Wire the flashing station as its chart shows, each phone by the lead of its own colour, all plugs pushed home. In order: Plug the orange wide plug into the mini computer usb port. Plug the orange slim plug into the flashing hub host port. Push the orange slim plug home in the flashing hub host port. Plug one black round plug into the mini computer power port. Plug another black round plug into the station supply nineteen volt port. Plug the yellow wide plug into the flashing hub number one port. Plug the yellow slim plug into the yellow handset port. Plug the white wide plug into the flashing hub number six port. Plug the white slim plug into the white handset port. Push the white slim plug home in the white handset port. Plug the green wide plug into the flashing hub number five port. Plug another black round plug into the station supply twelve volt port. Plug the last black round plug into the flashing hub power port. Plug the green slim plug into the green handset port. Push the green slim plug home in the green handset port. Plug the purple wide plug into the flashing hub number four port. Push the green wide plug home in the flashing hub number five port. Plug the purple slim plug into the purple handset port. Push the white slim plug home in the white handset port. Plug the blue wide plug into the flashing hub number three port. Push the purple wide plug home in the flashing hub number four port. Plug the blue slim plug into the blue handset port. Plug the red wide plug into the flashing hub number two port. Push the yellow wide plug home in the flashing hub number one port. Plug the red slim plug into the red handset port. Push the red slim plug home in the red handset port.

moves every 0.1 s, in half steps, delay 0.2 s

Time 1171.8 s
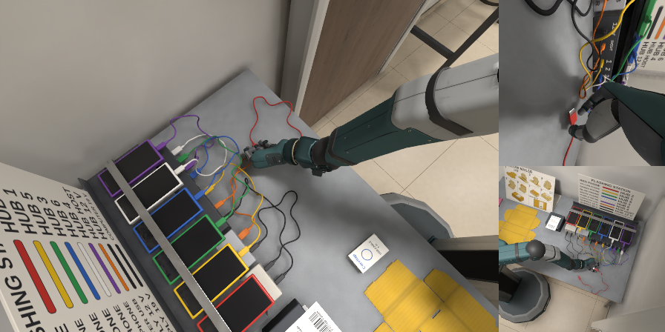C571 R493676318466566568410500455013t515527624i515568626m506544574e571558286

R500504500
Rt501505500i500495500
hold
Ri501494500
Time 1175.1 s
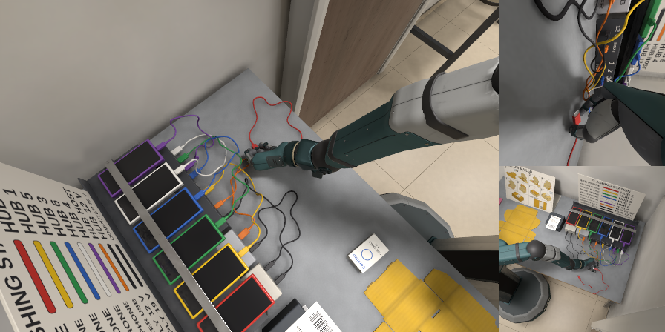C571 R494677317466565567411500455012t514528624i515566625m507544574e571559286

Rt501502500i501496500m500500497
Rt501502500m500500497
Rt501503500m500500497
Ri500495499m500500497
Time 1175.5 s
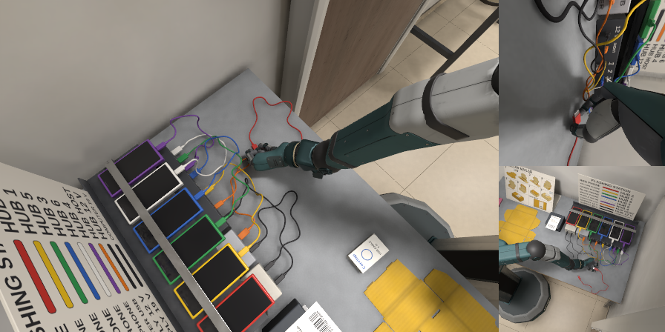C571 R494677317466565567411500455008t515531623i515565625m507544571e571559286

Rt500503500m500500497
Rm500500497
Ri501496499
Rt501503499
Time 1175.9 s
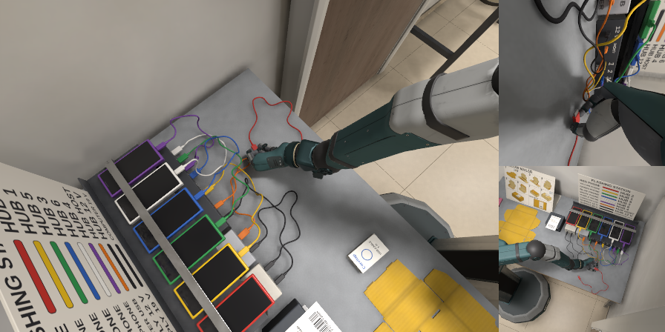C571 R494677317466565567411500455005t515533623i515563625m507544567e571559285

Rt501504499i501494499m500500499
R499504503m500501498
Rt501504499i501493498
hold
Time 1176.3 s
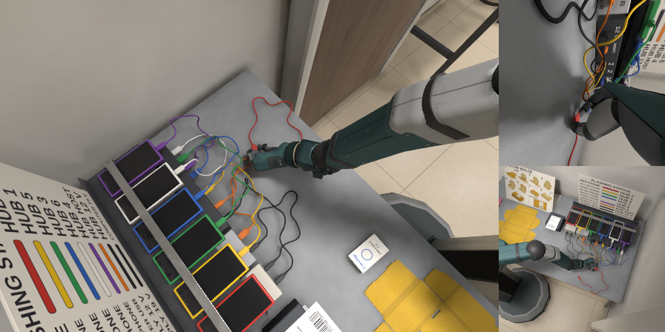C571 R494677317466565567411500455004t515534623i515563625m507544565e571559285

Rt501505499m500500499
hold
hold
R497500504482510492500
R494498506465522485500t501503499i501495499
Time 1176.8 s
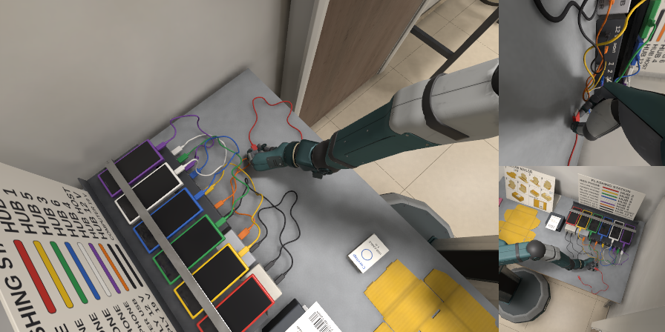C571 R494677317466565567411500455004t515534623i515562625m507545563e571559285

R490496508455530484500
R489498506455534484500t501503499i500496499m500500501
R489498506457536487500
R489500506458538491500i500498500m500500502
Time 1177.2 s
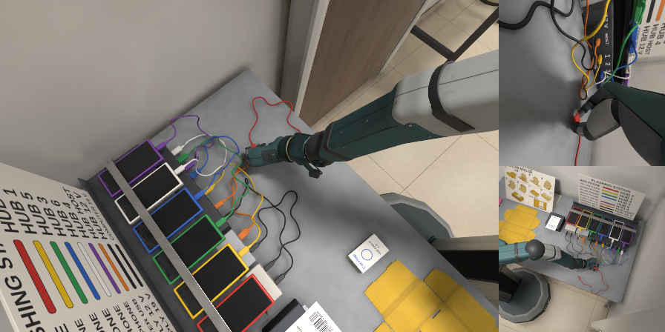C571 R493677317479580557406499466004t514534623i516561625m507545563e571556286

R489500508460542494500t502505499
R489500508461544499500
R490502510464544501500
R491502509465546503500
